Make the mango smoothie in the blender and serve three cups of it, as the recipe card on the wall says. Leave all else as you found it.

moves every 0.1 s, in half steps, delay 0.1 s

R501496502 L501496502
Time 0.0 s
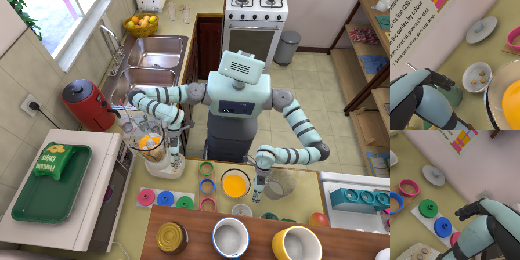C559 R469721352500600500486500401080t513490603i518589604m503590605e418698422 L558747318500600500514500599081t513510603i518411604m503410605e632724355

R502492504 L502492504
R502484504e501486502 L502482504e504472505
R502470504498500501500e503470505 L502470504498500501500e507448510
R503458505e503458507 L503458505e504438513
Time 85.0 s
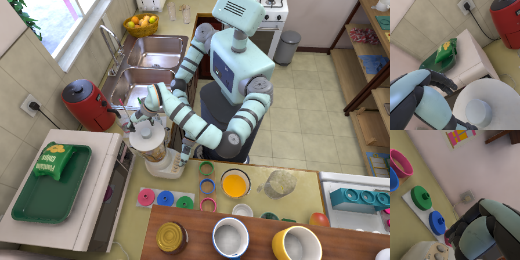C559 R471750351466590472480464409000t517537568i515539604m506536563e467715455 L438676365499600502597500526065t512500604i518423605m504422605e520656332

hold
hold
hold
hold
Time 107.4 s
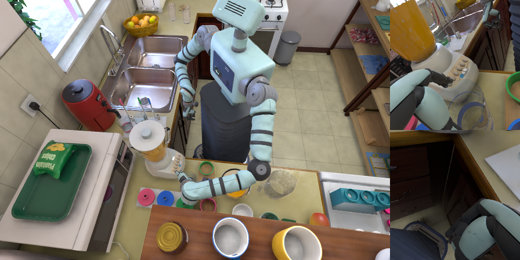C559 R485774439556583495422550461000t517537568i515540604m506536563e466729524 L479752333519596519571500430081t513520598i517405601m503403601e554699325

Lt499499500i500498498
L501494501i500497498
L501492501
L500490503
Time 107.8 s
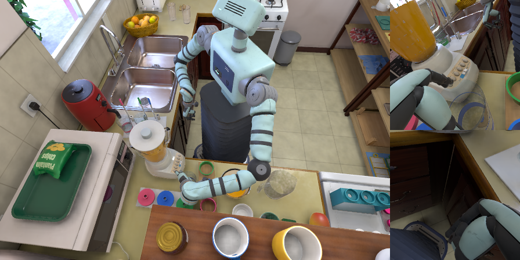C559 R485774439556583495422550461000t517537568i515540604m506536563e466729524 L479752333519596519571500430081t513518599i517406602m503402601e554699325

L500486503
L501476501
L499462499
L497454500
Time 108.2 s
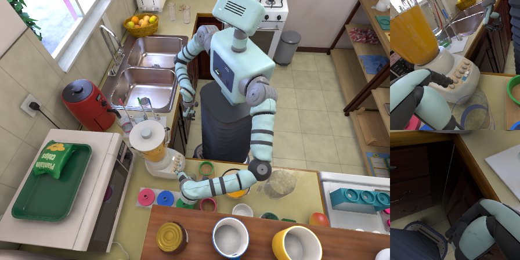C559 R485774439556583495422550461000t517537568i515540604m506536563e466729524 L479748332519596519571500430081t512518599i517406602m503402601e555698325

L499454507501498499500
L503462520501494499500
L507482541501490499500
L513506558501488499500
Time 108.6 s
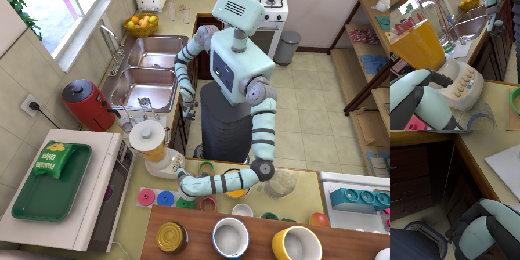C559 R485774439556583495422550461000t517537568i515540604m506536563e466729524 L478740335518596520574500432081t512518599i517406602m503402601e556693323

L517524576503484500500
L517532588503480500500
L513534598504478499500
L508534606504476499500
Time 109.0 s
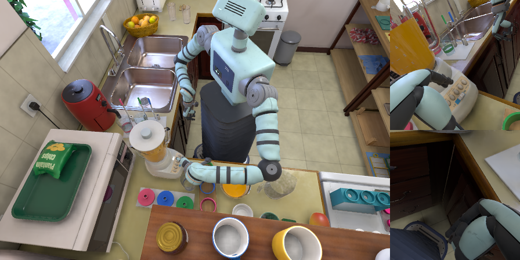C559 R485774439556583495422550461000t517537568i515540604m506536563e466729524 L482746352516596524582500443081t512518599i517406602m503402601e563696323

L499528615504472499500
L489520619506468500500
L478510619506464500500e475554526
L467502616506462500500e459570538
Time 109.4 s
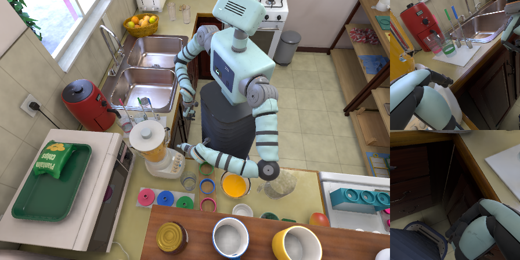C559 R485774439556583495422550461000t517537568i515540604m506536563e466729524 L480752378511595530593501463081t512518599i517406602m503402601e564703326

L451492609507460501500e445578553
L437484604508458503500
L427476594508456503500
L416472582508454503500
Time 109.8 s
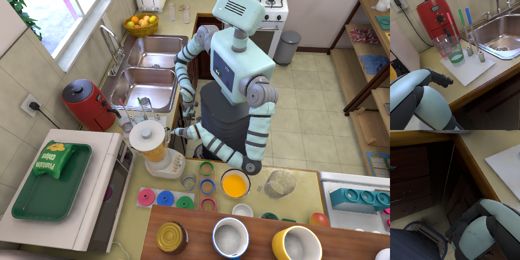C559 R485774439556583495422550461000t517537568i515540604m506536563e466729524 L468750402501593538600502493081t512518599i517406602m503402601e552719337

L406468570508454503500
L398468557508456503500
L393468543508456503500
L393472529508456503500
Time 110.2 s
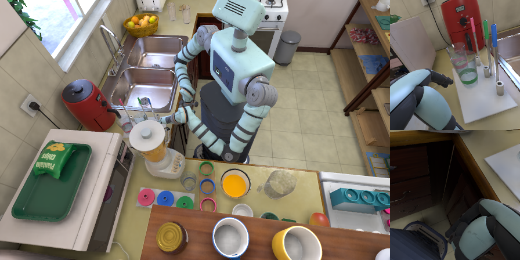C559 R485774439556583495422550461000t517537568i515540604m506536563e466729524 L449744415488590542597503522081t512518599i517406602m503402601e532728356

L394478516508458503500e420474558
L401482506508462503500e418448526
L414486496508468503500e432448520
L431490493506474503500e453466527
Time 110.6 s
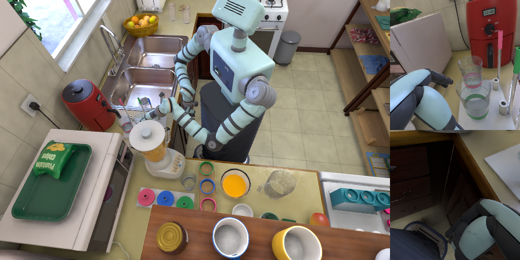C559 R485775439556583495422550461000t517537568i515540604m506536563e466729524 L422739420472586543584501554081t512518599i517406602m503402601e514723369

L455494492503482503500
L476496493501490501500
L491496494500494500500
L499498496
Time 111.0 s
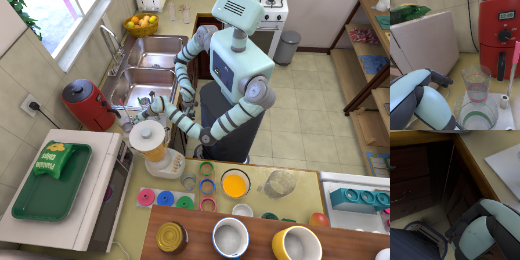C559 R485774439556583495422550461000t517537568i515540604m506536563e466729524 L413738420466584542578500563081t512518599i517406602m503402601e506718374

hold
hold
hold
hold
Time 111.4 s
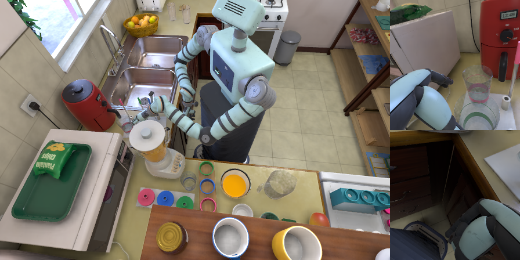C559 R485774439556583495422550461000t517537568i515540604m506536563e466729524 L412738419466584541577500564081t512518599i517406602m503402601e506718375

L503496497
hold
hold
hold
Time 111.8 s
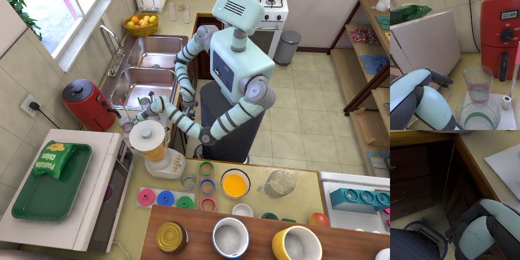C559 R485774439556583495422550461000t517537568i515540604m506536563e466729524 L412738419466585541577500564081t512518599i517406602m503402601e506718374

hold
hold
hold
hold
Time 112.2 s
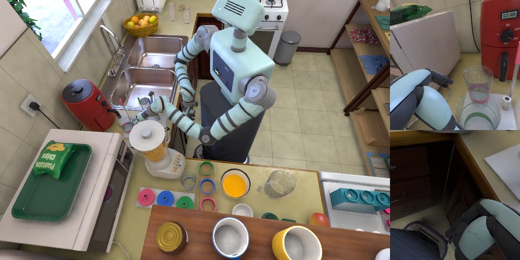C559 R485774439556583495422550461000t517537568i515540604m506536563e466729524 L412738419466585541577500564081t512518599i517406602m503402601e506718374

hold
hold
hold
hold
